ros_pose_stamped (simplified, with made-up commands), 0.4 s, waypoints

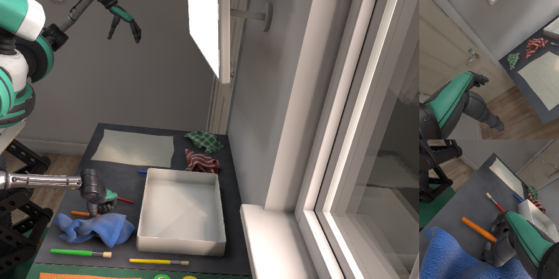R 429 -301 -2, 2 -1 -100, 11 99 -1, 14, tips 17 27 107, 17 67 107, 6 44 74, -10 40 66, -21 39 60. L 392 433 380, 0 0 -100, -100 0 0, 96, tips 15 12 123, 21 -106 124, 4 -106 125, -13 -107 122, -28 -104 102. Base. Camera 620 -1323 808, 10 89 -44, 99 -5 13
right_pose: {position: {x: 0.4288, y: -0.3013, z: -0.0019}, orientation: {x: 0.057, y: 0.998, z: -0.004, w: 0.011}}
right_gripper: {position: 0.0137}
right_thumb: {thumb_x: 0.0170, thumb_y: 0.0267, thumb_z: 0.1066}
right_index: {index_x: 0.0172, index_y: 0.0674, index_z: 0.1074}
right_middle: {middle_x: 0.0062, middle_y: 0.0436, middle_z: 0.0741}
right_ring: {ring_x: -0.0098, ring_y: 0.0401, ring_z: 0.0662}
right_little: {little_x: -0.0213, little_y: 0.0388, little_z: 0.0596}
left_pose: {position: {x: 0.3924, y: 0.4330, z: 0.3802}, orientation: {x: 0.707, y: -0.707, z: 0.001, w: 0.001}}
left_gripper: {position: 0.0960}
left_thumb: {thumb_x: 0.0151, thumb_y: 0.0120, thumb_z: 0.1231}
left_index: {index_x: 0.0211, index_y: -0.1057, index_z: 0.1242}
left_middle: {middle_x: 0.0040, middle_y: -0.1062, middle_z: 0.1253}
left_ring: {ring_x: -0.0126, ring_y: -0.1069, ring_z: 0.1215}
left_little: {little_x: -0.0281, little_y: -0.1044, little_z: 0.1022}
base: {forward: 0.0000, left: 0.0000, turn_left: 0.000}

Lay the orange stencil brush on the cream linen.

right_pose: {position: {x: 0.4286, y: -0.3018, z: -0.0076}, orientation: {x: 0.057, y: 0.998, z: -0.004, w: 0.011}}
right_gripper: {position: 0.0109}
right_thumb: {thumb_x: 0.0170, thumb_y: 0.0297, thumb_z: 0.1065}
right_index: {index_x: 0.0174, index_y: 0.0649, index_z: 0.1080}
right_middle: {middle_x: 0.0062, middle_y: 0.0432, middle_z: 0.0741}
right_ring: {ring_x: -0.0099, ring_y: 0.0402, ring_z: 0.0658}
right_little: {little_x: -0.0206, little_y: 0.0389, little_z: 0.0597}
left_pose: {position: {x: 0.3923, y: 0.4329, z: 0.3802}, orientation: {x: 0.707, y: -0.707, z: 0.001, w: 0.001}}
base: {forward: 0.0000, left: 0.0001, turn_left: 0.000}
